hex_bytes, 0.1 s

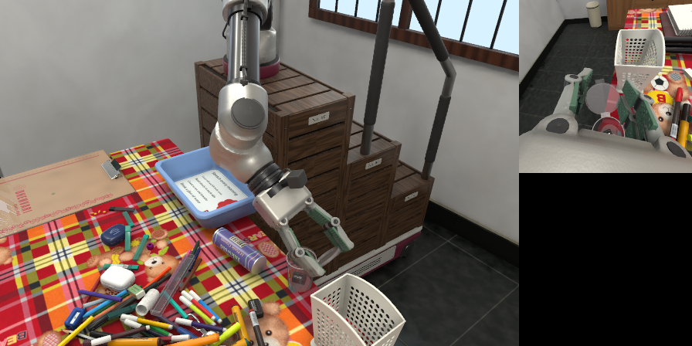R 114 503 532, 63 57 -52, -76 34 -56, 53. Camera 612, 0 54 84, 100 0 0

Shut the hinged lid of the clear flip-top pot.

7F88107CE88091C7FF91E
